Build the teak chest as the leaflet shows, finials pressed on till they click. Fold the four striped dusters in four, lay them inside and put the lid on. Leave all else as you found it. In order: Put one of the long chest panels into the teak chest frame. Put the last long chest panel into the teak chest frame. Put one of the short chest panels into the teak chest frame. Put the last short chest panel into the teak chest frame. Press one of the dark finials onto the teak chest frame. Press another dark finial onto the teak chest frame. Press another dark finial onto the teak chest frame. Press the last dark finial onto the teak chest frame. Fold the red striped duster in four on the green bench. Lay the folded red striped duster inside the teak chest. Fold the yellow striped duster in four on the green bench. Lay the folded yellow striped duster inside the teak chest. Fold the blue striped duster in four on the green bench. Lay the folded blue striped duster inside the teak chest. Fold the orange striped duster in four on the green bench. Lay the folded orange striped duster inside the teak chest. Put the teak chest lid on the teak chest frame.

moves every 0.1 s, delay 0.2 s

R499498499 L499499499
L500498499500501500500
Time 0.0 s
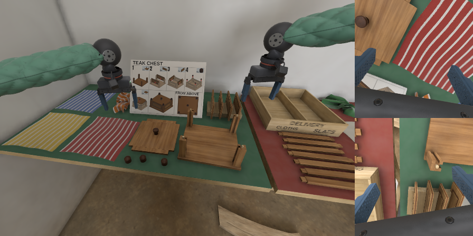C537 R577571379500600500401500488110e658479288 L438582381500600500401500488110e334542311

R499499499 L501498499501502499500
R499499500 L503498499502504498500
R499499501500501500497 L505497499502507498500
R498500502 L507496499502510497500
R498501503500501500495 L509496499503512496500
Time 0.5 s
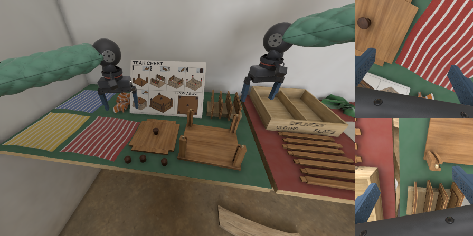C537 R577571380500600500401500488110e658479289 L440581381502600501400502494110e334542311

R498500503 L511497499504513495500
R497500504501502500500 L513496498504515495500
R497501504 L513495498504516495500
R497502505500502500495 L513495499504516494500
R497502506500502500500 L513495499504516494500
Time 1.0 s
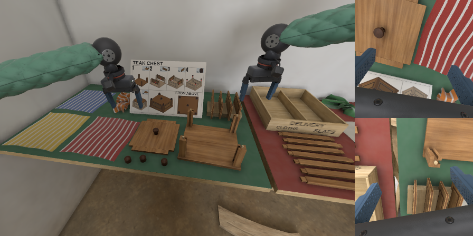C537 R576572382500600500400500491105e656478291 L446580381511599506403510521110e334545312

R496502507500502500496 L513495498504516495500e502506503
R496502508500503500500 L514495498504517495500e503506504
R496502508500503500496 L513494498504516494500e502508503
R496503509500503500500 L513495498504516494500e502510503
R495503510501503500495 L513495498505516494500e504508504
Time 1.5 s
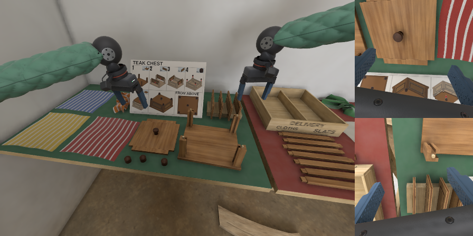C537 R574575387500600500400500495092e652477296 L454578380524597508415517550110e334548312

R495505510501503500500 L514496498504516495500
R496503510500503500495 L513493498504516495500
R496504511500504500500 L513494497504517494500
R495505512500504499496 L512496497504516494500
R494504512500504499500 L512495498504515494500
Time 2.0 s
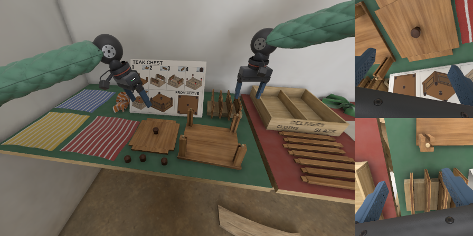C537 R572577393500600500400500502082e648476301 L462575380536593506437519575110e336551314

R494504512500504500496 L513494497504516494500
R495504511501503500500 L514494497505516495500
R496504510501503500497 L513495497505516495500
R496503510500503500500 L513495497504516494500e509510508
R495503509500503500496 L512494497504516494500e509509508
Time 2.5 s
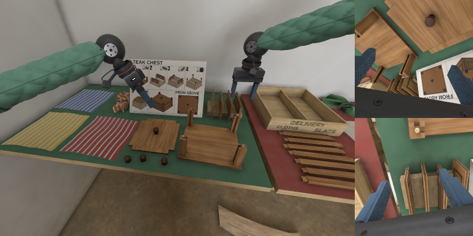C537 R570580400500600500400500509071e642475308 L469572379546589501465517592110e339556317

R495503508501503500500 L513494497504517494500
R497503507501502500500e496511515 L512496497504516495500
R497501507500502500500e497512516 L513494497504516495500
R498502506500502500496 L513494496504516494500
R497501506500502500500 L513495496504516494500
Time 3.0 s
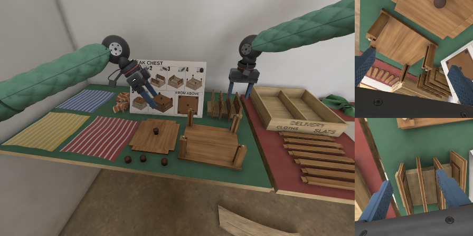C537 R568583405500600500401500514067e640478313 L476571378554584492496513599110e343561321

R497501505500502500500 L511495496504515495500
R497501504 L510495497504515495500
R498500503501501500500e498510512 L511495497504515495500
R498500502e499511511 L509495497503512496500
R499500502500501500497e496508511 L508496497503510497500
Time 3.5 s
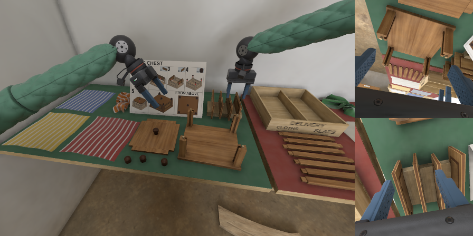C537 R567585408500600500401500516063e639479315 L483569376558579481526504597110e349566325

R498499501500501500500 L504497497502507497500
R498498500500501500500 L502497498501505498500
hold
hold
R500499499
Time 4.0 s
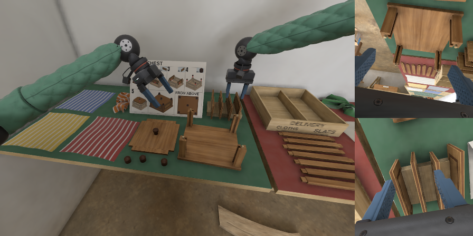C537 R566585409500600500402500518060e639480316 L486568376558578476537500593110e352568327

hold
hold
R499498499
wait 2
R498496498 L499498498
L499497497
hold
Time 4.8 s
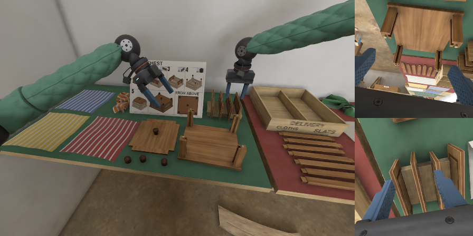C537 R566585409500600500402500518060e639480316 L486568376558578476537500593110e352568327

hold
L499499499
R500498499500500500497
R500499501
R500500504
R501502510500500500494
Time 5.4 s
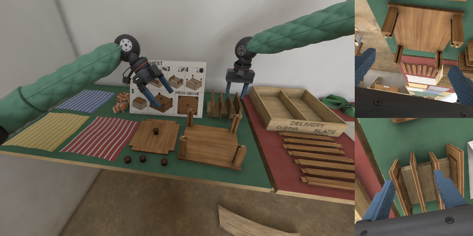C537 R566585409500600500402500518057e639480316 L485568375558578476537500593110e352568327

R503504516501500500484
R504507522
R504509526500500500490
R505510529
R505511529501500500497
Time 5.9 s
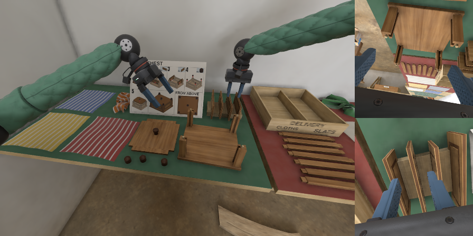C537 R568588418500600500402500518032e637483321 L485568375558578476537500593110e352568327

R504513522
R502515513
R501518506
R500521501
R500521500
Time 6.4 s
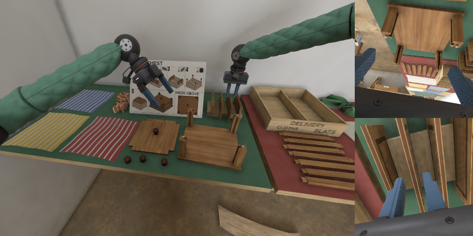C537 R570597430500600500402500518028e631490330 L486568375558578476537500593110e352568327

R500519499
R499514499
R499509499
hold
R500500498
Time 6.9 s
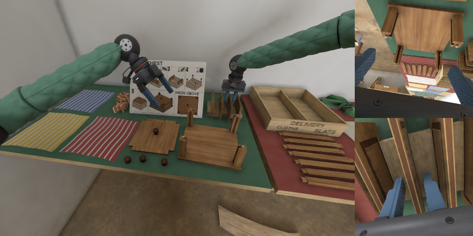C537 R570607431500600500402500518028e631494333 L486568375558578476537500593110e352568327

hold
hold
R499498499500500500472
hold
hold
hold
